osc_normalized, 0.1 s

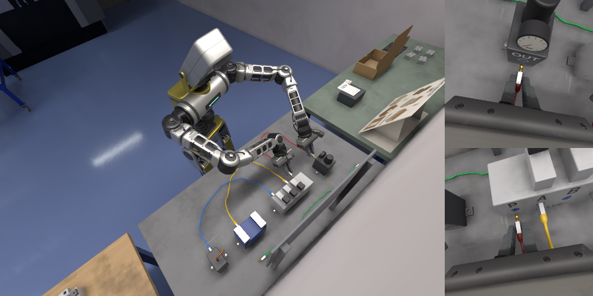R 539 16 55, 55 -16 -82, -28 -96 0, 14. L 586 184 55, 47 -14 -87, -27 -96 0, 14. Base. Camera 667 -558 1067, -42 42 -81, 81 58 -12

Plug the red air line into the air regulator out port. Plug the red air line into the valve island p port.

[0.015, -0.003, -0.001, 0.000, 0.000, 0.000, 1.00, 0.014, -0.006, 0.000, 0.000, 0.000, 0.000, 1.00, 0.000, 0.000, 0.000]
